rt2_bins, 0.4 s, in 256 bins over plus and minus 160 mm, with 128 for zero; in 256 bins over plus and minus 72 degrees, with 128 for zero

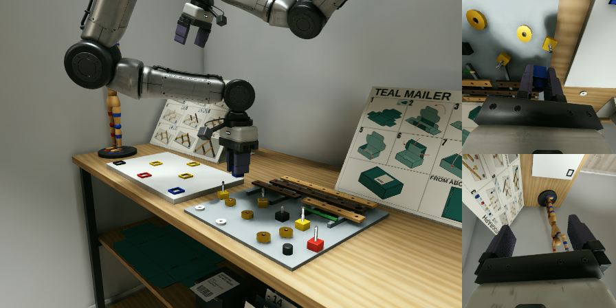R 494 236 396, 15 35 -93, -85 53 6, 94. L 131 105 85, -4 1 -100, 87 49 -3, 22. Camera -702 146 336, 97 -3 -25, -3 -100 -1

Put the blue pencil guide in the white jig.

0 128 128 128 128 128 128 0 140 205 122 130 135 138 255
